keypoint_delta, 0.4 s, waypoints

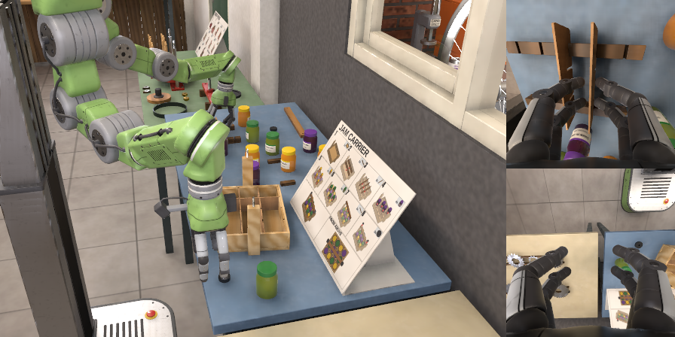R -85 600 738, 0 100 0, -23 0 97, 66, tips 18 -41 147, 18 41 147, -18 41 147, -18 -41 147. L -136 792 1787, -17 98 -5, 96 17 24, 15, tips 19 14 147, 18 -17 146, -18 -14 147, -18 14 147. Base. Camera 841, 0 48 88, 100 1 0

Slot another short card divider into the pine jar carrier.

R500500500499500504501500496t500500500i500500500m500500500r500500500 L500502500488498497513503503t500492500i500506500m500509499r500491499 B500500500
